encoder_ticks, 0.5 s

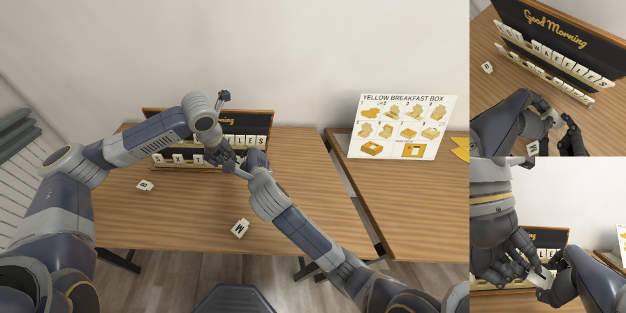R joints 21 29 -67 120 -17 -81 81, 491 3 991, 48 45 -75, 87 -37 33, 27, tips 16 17 124, 15 73 125, 7 45 63, -11 43 56, -22 42 51. L joints 28 82 -73 98 71 -93 132, 494 24 1006, 0 -67 -75, -49 -65 58, 6, tips 16 -47 121, 21 -68 126, 4 -69 125, -10 -40 67, -21 -39 59. Torso joints 555. Base. Camera 114 4 1417, 69 3 -72, 4 -100 0
2282,2379,1286,3409,1856,1132,2973,27,16,17,124,15,73,125,7,45,63,-11,43,56,-22,42,51,2363,2982,1219,3158,2860,986,3553,6,16,-47,121,21,-68,126,4,-69,125,-10,-40,67,-21,-39,59,555,0,0,2048

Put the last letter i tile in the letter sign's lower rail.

2290,2400,1290,3453,1881,1086,2962,38,15,10,124,15,83,125,7,43,71,-10,40,63,-21,39,57,2396,2998,1230,3163,2879,979,3520,0,16,-62,114,21,-61,123,5,-61,125,-10,-41,66,-21,-39,59,557,0,0,2048
